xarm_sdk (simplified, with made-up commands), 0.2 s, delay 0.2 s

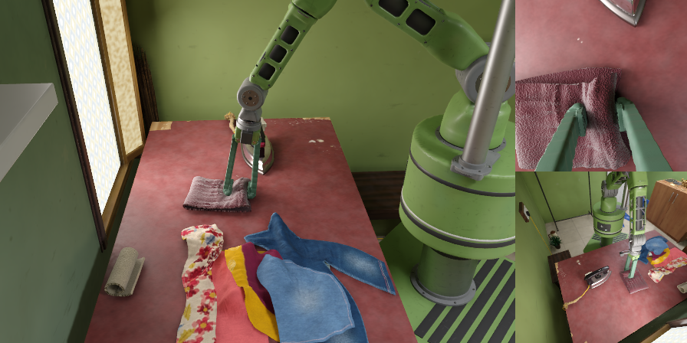R 582 349 807, 11 8 -99, -78 -62 -14, 46. Camera -276 1202 1638, 57 -62 -54, -74 -67 -1
arm.set_servo_cartesian([582.2, 348.7, 806.9, -172.2, 0.0, -51.6])
arm.set_gripper_position(282)

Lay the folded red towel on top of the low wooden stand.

arm.set_servo_cartesian([591.1, 355.1, 805.2, -171.0, 0.1, -51.6])
arm.set_gripper_position(186)
